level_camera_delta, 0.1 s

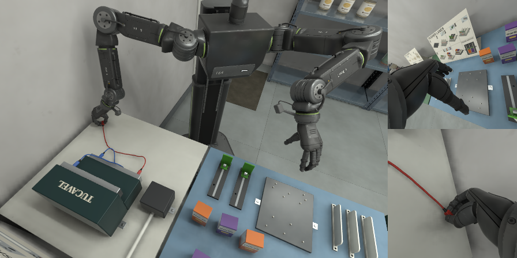R -417 787 686, -6 99 13, -92 0 -38, 7, tips 13 30 104, 20 50 105, 4 49 105, -8 34 50, -18 34 45. L 352 516 348, 0 100 0, -24 0 97, 81, tips 13 10 103, 18 -89 104, 3 -90 105, -11 -90 102, -24 -88 86. Base. Camera 800, 5 76 65, 100 -6 0

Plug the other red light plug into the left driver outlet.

R504491498500500500493t498510496i499495498m501495497r500501498l500500499 L500500500 B500500500
